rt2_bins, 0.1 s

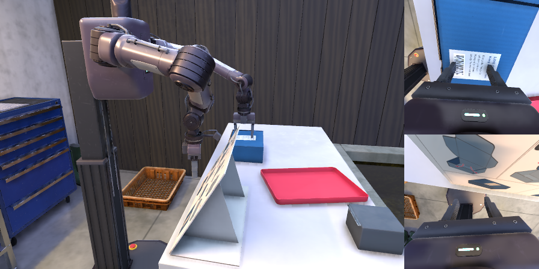R 311 -107 890, 0 3 -100, 3 -100 -3, 60. L 554 301 896, 3 0 -100, 98 -17 3, 74. Base. Camera 366 -1029 1342, -3 95 -31, 100 2 -2

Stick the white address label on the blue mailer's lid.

0 128 128 128 128 128 128 116 128 128 128 128 128 128 42 128 128 128
